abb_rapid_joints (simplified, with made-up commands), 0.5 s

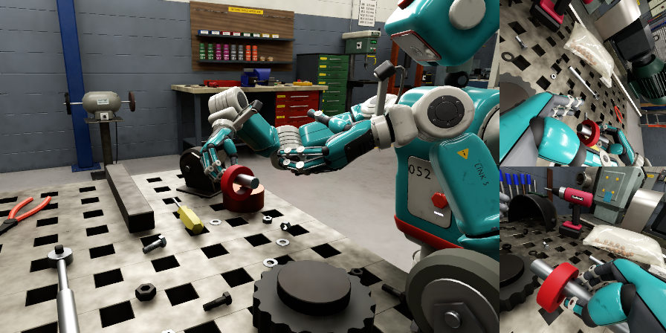R joints 68 37 -26 86 82 -78 25, 446 -111 150, -14 63 -76, 96 28 6, 11, tips 10 20 82, 13 42 83, 2 40 82, -9 35 80, -18 36 72. L joints 58 21 -22 126 43 -82 142, 404 13 234, 37 -93 8, -74 -24 63, 63, tips 10 8 81, 14 -68 83, 2 -70 83, -8 -70 81, -19 -68 68. Torso joints 223. Camera 669 370 315, -46 -85 -27, -88 47 1
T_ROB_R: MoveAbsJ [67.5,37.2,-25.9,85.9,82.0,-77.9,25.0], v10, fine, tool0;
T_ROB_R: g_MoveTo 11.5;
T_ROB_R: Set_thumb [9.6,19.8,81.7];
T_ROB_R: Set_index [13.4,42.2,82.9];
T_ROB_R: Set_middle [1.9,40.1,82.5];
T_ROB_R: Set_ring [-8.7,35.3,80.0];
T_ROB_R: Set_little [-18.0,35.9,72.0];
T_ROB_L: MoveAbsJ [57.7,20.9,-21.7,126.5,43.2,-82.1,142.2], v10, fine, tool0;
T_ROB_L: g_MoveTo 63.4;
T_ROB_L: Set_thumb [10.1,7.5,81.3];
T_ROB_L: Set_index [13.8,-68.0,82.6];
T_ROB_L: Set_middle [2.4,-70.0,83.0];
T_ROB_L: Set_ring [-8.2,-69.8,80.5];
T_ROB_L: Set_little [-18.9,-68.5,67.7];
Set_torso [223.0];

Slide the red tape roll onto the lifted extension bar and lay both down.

T_ROB_R: MoveAbsJ [60.2,34.6,-27.9,75.2,77.4,-69.6,17.0], v200, fine, tool0;
T_ROB_R: g_MoveTo 0.0;
T_ROB_R: Set_thumb [13.4,46.8,67.8];
T_ROB_R: Set_index [12.8,23.2,74.1];
T_ROB_R: Set_middle [3.1,32.3,78.7];
T_ROB_R: Set_ring [-8.3,33.2,79.1];
T_ROB_R: Set_little [-16.9,34.8,71.3];
T_ROB_L: MoveAbsJ [54.8,24.1,-15.9,131.3,47.1,-83.2,143.3], v60, fine, tool0;
T_ROB_L: Set_thumb [10.2,7.8,81.8];
T_ROB_L: Set_index [13.8,-69.4,82.6];
T_ROB_L: Set_middle [2.5,-70.8,82.3];
T_ROB_L: Set_ring [-8.1,-69.9,80.5];
T_ROB_L: Set_little [-18.9,-68.7,67.8];
